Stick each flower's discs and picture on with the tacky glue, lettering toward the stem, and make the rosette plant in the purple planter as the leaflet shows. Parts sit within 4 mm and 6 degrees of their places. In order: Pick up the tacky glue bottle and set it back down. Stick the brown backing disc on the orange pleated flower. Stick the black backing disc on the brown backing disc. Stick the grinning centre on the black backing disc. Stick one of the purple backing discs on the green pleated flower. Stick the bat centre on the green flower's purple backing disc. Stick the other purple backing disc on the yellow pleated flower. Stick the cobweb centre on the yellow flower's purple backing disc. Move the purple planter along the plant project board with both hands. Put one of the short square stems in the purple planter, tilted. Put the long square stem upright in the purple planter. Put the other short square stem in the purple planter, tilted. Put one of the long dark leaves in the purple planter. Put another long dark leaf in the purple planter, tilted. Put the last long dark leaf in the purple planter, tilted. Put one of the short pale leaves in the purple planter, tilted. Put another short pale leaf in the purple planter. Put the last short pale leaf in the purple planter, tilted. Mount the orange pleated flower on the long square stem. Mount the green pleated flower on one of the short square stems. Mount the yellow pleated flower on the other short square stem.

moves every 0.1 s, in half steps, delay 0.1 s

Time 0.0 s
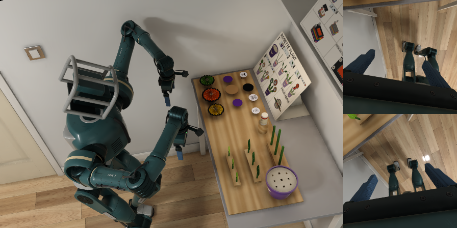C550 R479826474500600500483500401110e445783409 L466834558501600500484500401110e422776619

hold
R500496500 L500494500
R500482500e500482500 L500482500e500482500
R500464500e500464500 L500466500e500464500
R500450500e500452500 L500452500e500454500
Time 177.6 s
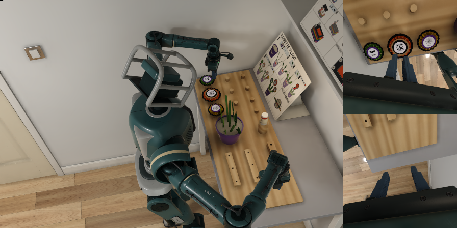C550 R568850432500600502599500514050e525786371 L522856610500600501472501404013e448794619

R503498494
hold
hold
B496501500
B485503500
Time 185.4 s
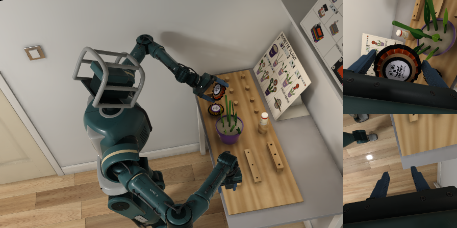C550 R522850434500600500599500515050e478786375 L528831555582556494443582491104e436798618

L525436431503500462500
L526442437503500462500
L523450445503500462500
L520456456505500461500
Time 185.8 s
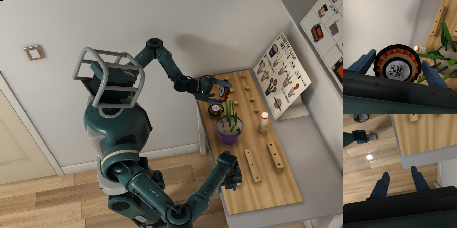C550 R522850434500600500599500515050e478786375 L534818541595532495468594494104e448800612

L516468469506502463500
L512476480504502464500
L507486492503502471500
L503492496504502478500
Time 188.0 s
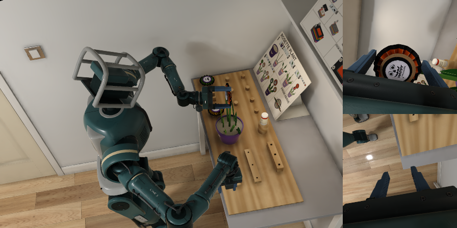C550 R522850434500600500599500515050e478786375 L537817534600499493501600499104e453811607

L500512500
L500512500
L500510500
L500510500
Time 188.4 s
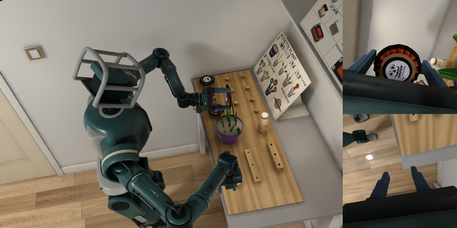C550 R522850434500600500599500515050e478786375 L537820534600499493501600499104e453813607

L500512500
L500512500
L500512500
L500510500
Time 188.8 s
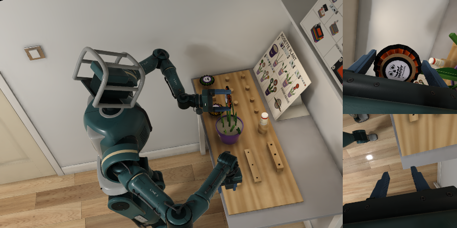C550 R522850434500600500599500515050e478786375 L537822534600499493501600499104e453814607

L500510500
L500512500
L500512500
L500512500
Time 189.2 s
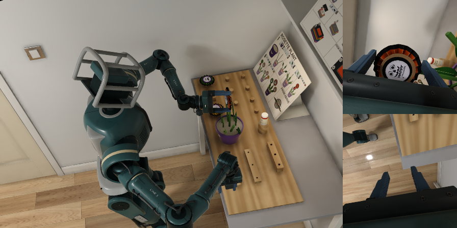C550 R522850434500600500599500515050e478786375 L537825534600499493501600499104e453815606

L500510500
L500512500
L500512500
L500512500
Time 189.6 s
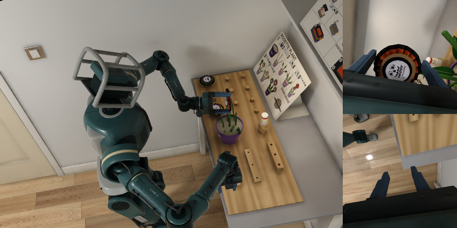C550 R522850434500600500599500515050e478786375 L537827534600499493501600499104e452816606

L500508500
hold
hold
L501504502500500500510
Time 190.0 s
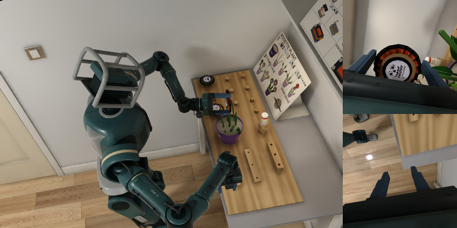C550 R522850434500600500599500515050e478786375 L537828534600499493501600499104e452817606

hold
hold
L500500500
L487500497
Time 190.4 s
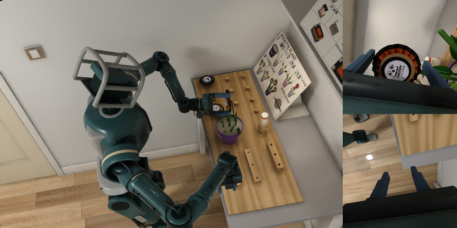C550 R522850434500600500599500515050e478786375 L537829534600499493501600499110e452817606

L464498496e490498507
L450502503497498504500e482496514
L455510517495494512500
L467524537491490522494
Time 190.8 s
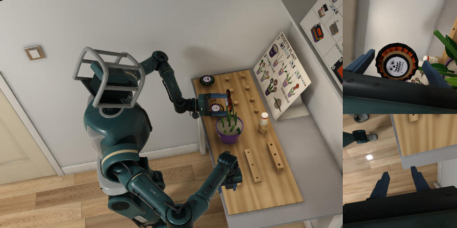C550 R522850434500600500599500515050e478786375 L531829534600499493500600499110e450817607

L478536558488486529500
L482544575485482532500
L486546582485482532500
L490546584486484534500
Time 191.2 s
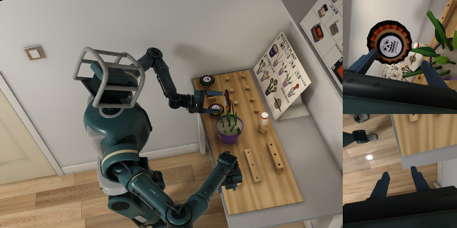C550 R522850434500600500599500515050e478786375 L526835545598518502482598490104e443815612

L491546586486484534500e449462531
L491546588486484534500
L493544587486484534500
L496542588486484534500
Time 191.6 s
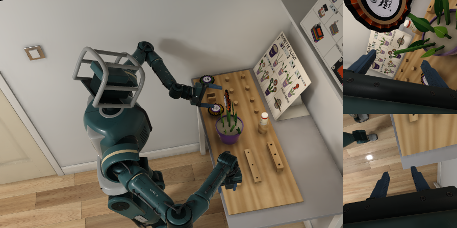C550 R522850434500600500599500515050e478786374 L523845563590542510461589477104e432808618

L496540588485484532500
L494540589485484532500
L494538589486484534500
L495538590486484534500
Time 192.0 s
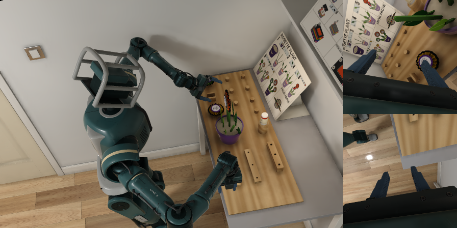C550 R522850434500600500599500515050e478786374 L522854582576563515445575463104e425803621

L494536589486486534500
L492536590484486535500
L490534589484484535500
L490534589483484533500
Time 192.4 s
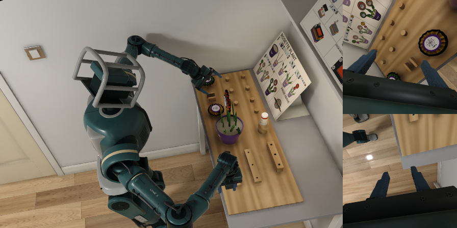C550 R522850434500600500599500515050e478786374 L521861601557581514434555449104e423801622

L488534590483484533500e525492496
L486534591486486534500e530496493
L483532590486486534500
L480536587484484535500
